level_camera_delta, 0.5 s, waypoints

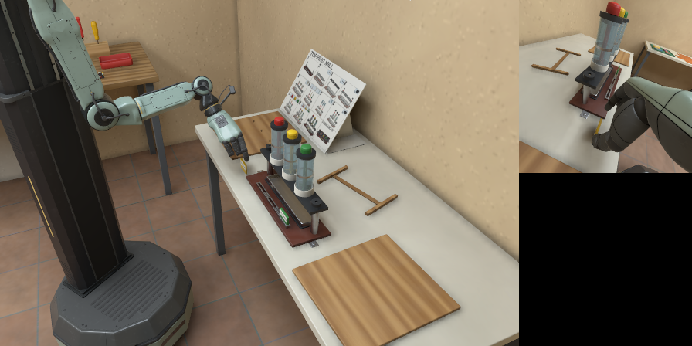R -79 814 1284, 30 95 12, 39 -1 -92, 39, tips 19 16 149, 19 96 150, 8 53 89, -13 49 80. Base. Camera 898, -1 58 82, 100 2 0

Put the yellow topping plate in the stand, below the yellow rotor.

R501524500500500501499t500500500i500500500m500500500r500500499 B500500500
